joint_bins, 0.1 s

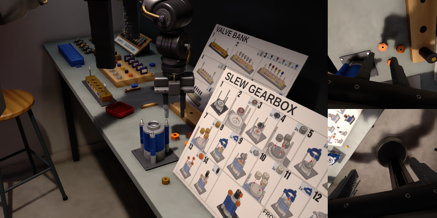R joints 141 6 -96 110 -68 47 -145, 367 -19 444, 0 0 -100, -25 -97 0, 110. L joints 99 56 -120 98 -66 1 36, 489 449 91, 1 0 -100, 100 -9 1, 35. Torso joints 782. Camera 385 -447 567, 7 89 -46, 100 -9 -1

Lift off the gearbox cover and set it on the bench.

127 128 128 129 129 127 129 255 134 129 129 142 124 128 139 105 130
